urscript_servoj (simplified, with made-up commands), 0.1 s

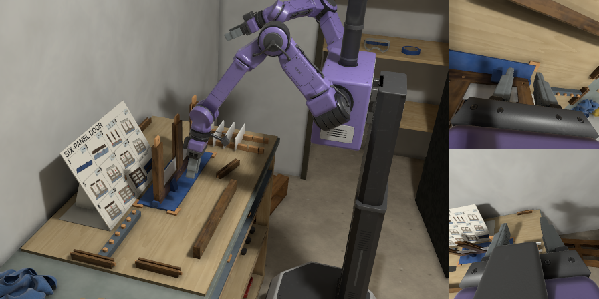R joints 140 54 75 127 -83 -90 103, 514 -157 1330, 87 0 -49, 0 -100 0, 60. L joints 144 1 -8 111 -7 -28 17, 495 340 995, 13 18 -97, -10 98 17, 40. Torso joints 831. Base. Camera -12 1736 1924, 24 -84 -49, -96 -29 3
right: servoj([2.4460, 0.9370, 1.3066, 2.2153, -1.4479, -1.5714, 1.8025])
right: rq_move(91)
left: servoj([2.5095, 0.0245, -0.1443, 1.9374, -0.1166, -0.4974, 0.2990])
left: rq_move(147)
set_torso([0.831])
set_base([0.000, 0.000, 0.0000])

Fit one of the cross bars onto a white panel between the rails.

right: servoj([2.4465, 0.9367, 1.3064, 2.2154, -1.4474, -1.5723, 1.8034])
left: servoj([2.4976, 0.0918, -0.2530, 1.9215, 0.0297, -0.4350, 0.4704])
set_base([0.000, 0.000, -0.0004])
